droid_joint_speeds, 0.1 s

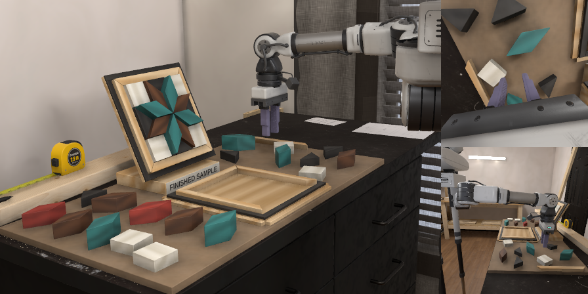R joints 70 103 -96 84 -76 86 13, 751 -271 89, -1 0 -100, 0 100 0, 33. Torso joints 687. Base. Camera -95 1076 460, 58 -77 -25, -80 -59 -4

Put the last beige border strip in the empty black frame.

[-0.36, -0.12, -0.10, -1.03, -0.08, 0.10, -0.63, 0.70, 0.000, 0.000, 0.000, 0.00]
